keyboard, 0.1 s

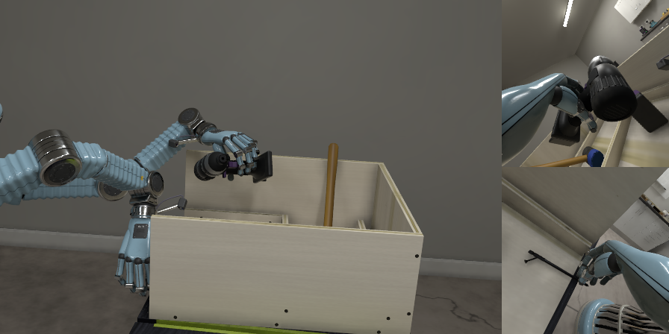R -204 730 1431, 8 97 24, -3 24 -97, 0, tips 17 79 125, 25 91 127, 7 93 127, -11 91 123, -28 93 106. L -6 505 1673, 38 86 -33, -50 49 71, 50, tips 17 -49 128, 24 -112 128, 6 -120 128, -11 -125 123, -27 -120 107. Camera 766, 2 28 96, 100 -6 0

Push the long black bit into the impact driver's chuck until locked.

R> r2 ring 0 1 0 little 0 2 0 L> x15
